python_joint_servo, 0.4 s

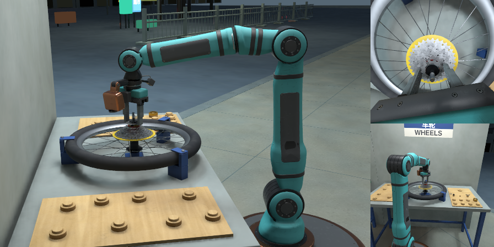R joints 19 -2 103 0 79 -56, 602 -184 153, 0 0 -100, -61 79 0, 55. Camera 884 1357 601, -29 -92 -28, -95 30 0
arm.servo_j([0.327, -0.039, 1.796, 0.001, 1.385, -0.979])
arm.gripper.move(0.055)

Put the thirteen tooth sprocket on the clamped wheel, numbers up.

arm.servo_j([0.327, -0.038, 1.811, 0.001, 1.368, -0.979])
arm.gripper.move(0.047)
